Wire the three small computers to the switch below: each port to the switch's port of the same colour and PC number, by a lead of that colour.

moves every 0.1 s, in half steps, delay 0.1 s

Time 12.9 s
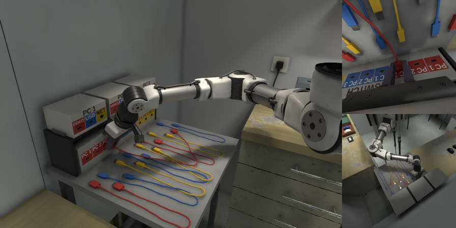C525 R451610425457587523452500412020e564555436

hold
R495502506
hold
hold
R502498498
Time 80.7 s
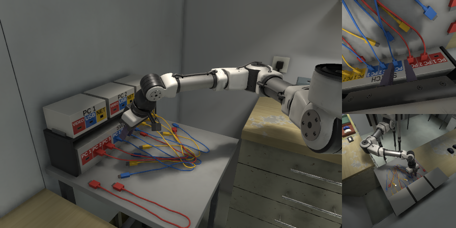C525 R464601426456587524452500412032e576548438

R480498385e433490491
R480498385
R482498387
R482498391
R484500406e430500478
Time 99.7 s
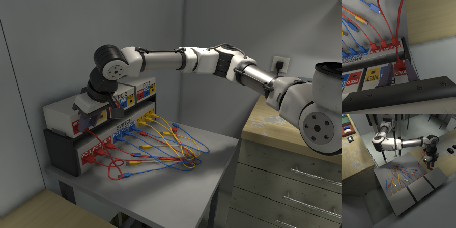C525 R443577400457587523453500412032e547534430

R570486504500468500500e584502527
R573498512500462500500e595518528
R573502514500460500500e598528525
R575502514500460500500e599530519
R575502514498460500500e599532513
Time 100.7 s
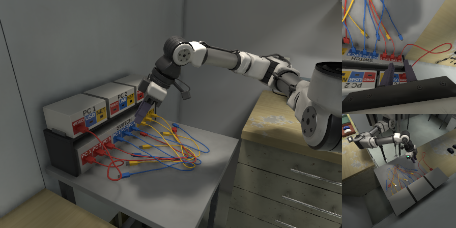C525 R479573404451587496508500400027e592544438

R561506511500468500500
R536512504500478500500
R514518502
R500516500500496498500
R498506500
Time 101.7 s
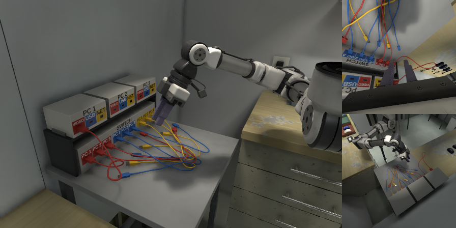C525 R492577407454587483535500406027e604552436

R463564486e472528503
R456584483500502500500e463538504
R450588482e459538504
R450590482
R452590483500502500500
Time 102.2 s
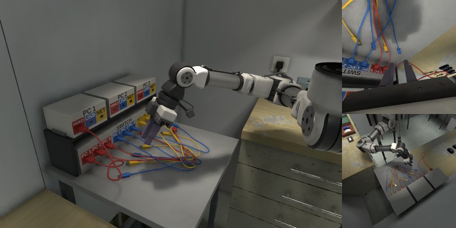C525 R484591404454587483535500406027e596559437

R454586483
R457576485
R469556489e468524495
R483534492e484508498
R492516497e492502499
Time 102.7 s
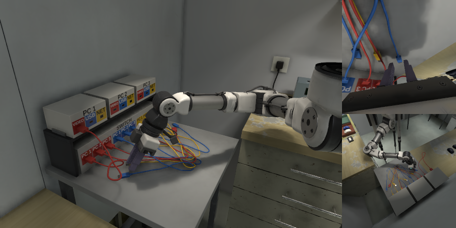C525 R472613400453587483534500406027e586569435

R498504500e498502500
hold
hold
R496506500500502500500
R490516499
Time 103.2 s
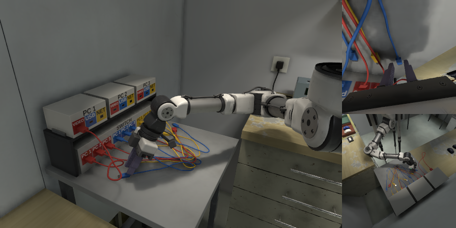C525 R471616399453587483534500406027e585570435

R488522497
R488520497
R492512497500502500500
hold
R500500500
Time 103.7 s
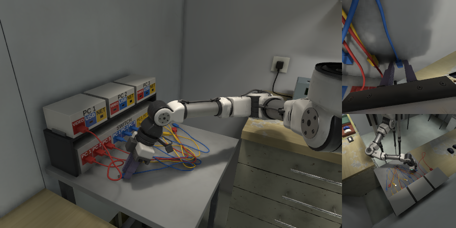C525 R468620398453587484533500405027e582572435

R502500500500500500473
hold
R500500500
hold
hold
hold
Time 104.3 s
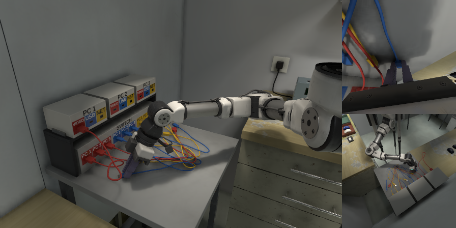C525 R468620398453587484532500405016e583572435

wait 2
R506488503
R515472506
R531444509
R543422513
R550406518e547448509
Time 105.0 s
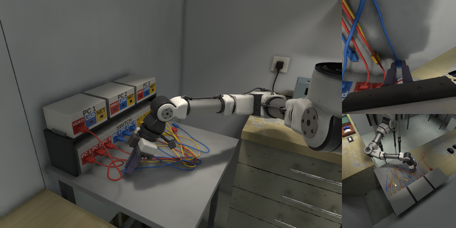C525 R472614400453587484532500405015e586570435

R552402518e549444507
R551402516500498500500e548446505
R541410510500500500500
R524434505500504500500
R506456499500512500500
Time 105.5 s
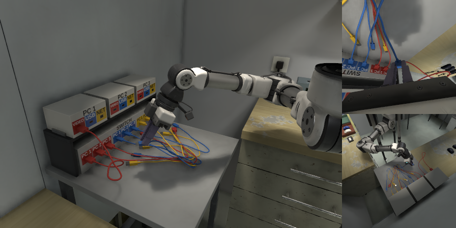C525 R484590404453587484532500405015e597557437

R492474495500524500500
R487482495500532500500
R483488494500538500500
R481490492500538500500
R479492490500538500500e459468508
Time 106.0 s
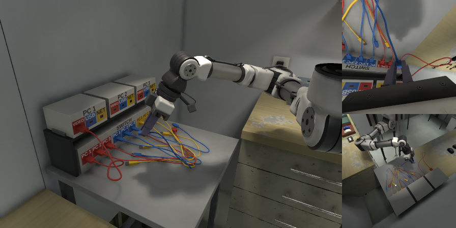C525 R483583403451587495511500401015e594551438

R477492489500538500500
R475494489500540500500
R473494491500540502500
R473496493500540500500
R474496497500538500500
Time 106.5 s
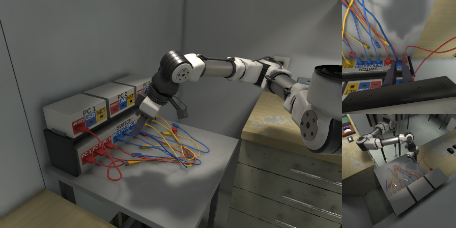C525 R477581400452587512477500403015e582544439

R472496499500532500500
R468498503500526500500
R453500511e451484493
R439502522
R432504531500500500500
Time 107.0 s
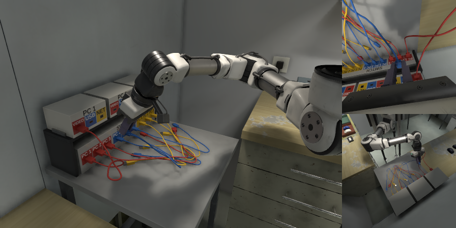C525 R470580400456587523453500412015e568540437

R436508533
R447504528
R464502520
R481500512
hold
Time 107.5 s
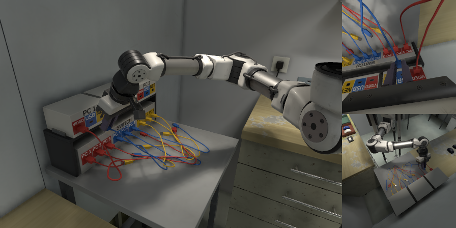C525 R454581407456587524453500412015e559541435

hold
hold
hold
hold
R494498503495502491500e483488494
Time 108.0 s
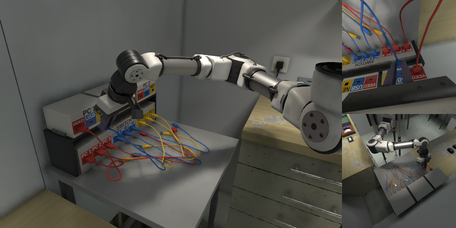C525 R453581408456587524453500412015e558541435

R485494506492502485500
R477492512493502487500
R475494511
R479496512
R485498510
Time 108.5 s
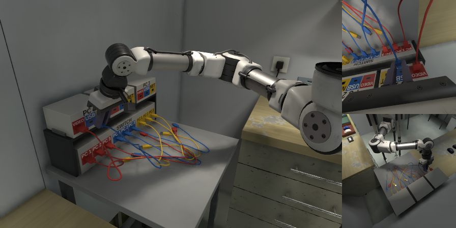C525 R449580409463591520452500412015e553539433

R487500509
R487502507
R487502507502500502500
R485502508
R478504514501500506500
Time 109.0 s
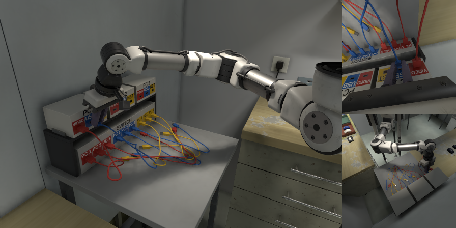C525 R446580411464591521452501412015e551539432

R472506517503500506500e494496497
R470506517e494498497
hold
R472508517
R474508515
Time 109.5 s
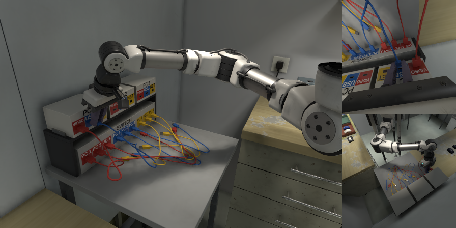C525 R445579411465591520452501412015e549538432

R481506512
R487506509501500506500
R491504505
R494504503
hold
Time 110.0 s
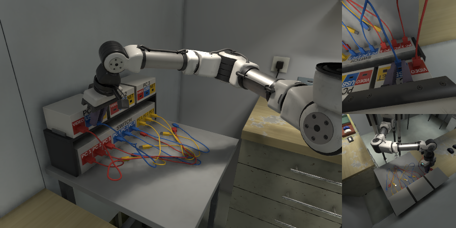C525 R445579411465591520452501412015e550539432

R494504503500500502500
hold
hold
R504504496
R517504490
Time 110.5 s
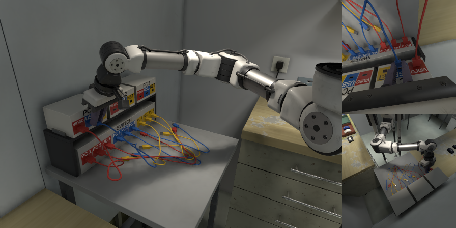C525 R445579411464591520452500412015e550539432

R534504482
R543500476e527494509
R541500478
R530502483
R509506495
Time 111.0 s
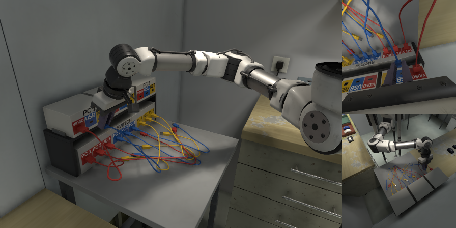C525 R453580407463590521452500412015e556539434

R491508505
R487506507
hold
hold
hold
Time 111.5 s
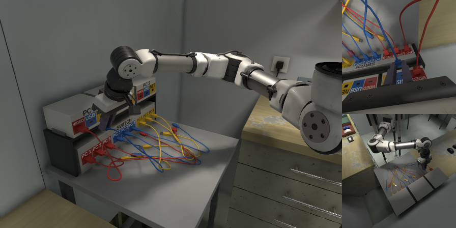C525 R453581407463591520452500412015e556540434

hold
R489496507509500513500
R479490512513500526500
R472490515512500521500
R474494515e492496497
R476498514
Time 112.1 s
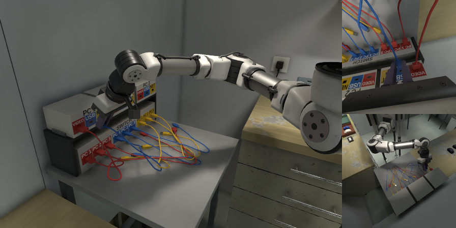C525 R449580409453584526452500412015e557541435

R483500508
R487500507
R487502507500500502500
R487502509
R485504510502500502500
